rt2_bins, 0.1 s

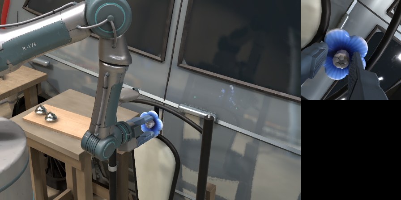R 387 -426 924, 90 -41 -15, 25 19 95, 38. Base. Camera -802 -616 1623, 88 14 -46, 17 -99 3

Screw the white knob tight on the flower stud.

0 128 128 128 125 128 128 255 128 128 128
